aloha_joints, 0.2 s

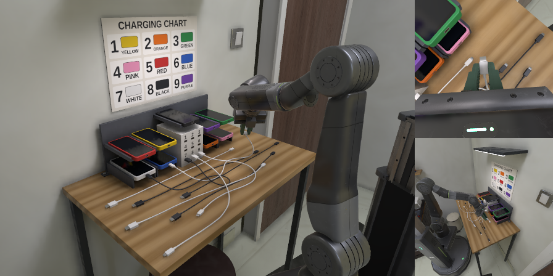R joints 78 17 89 -18 48 36, 51 -527 944, -14 -48 -87, -96 27 1, 15. Torso joints 258. Camera 550 414 1384, -31 -86 -41, -94 34 2
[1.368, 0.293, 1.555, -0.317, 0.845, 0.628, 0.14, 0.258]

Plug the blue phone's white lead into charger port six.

[1.333, 0.258, 1.567, -0.230, 0.835, 0.464, 0.00, 0.258]
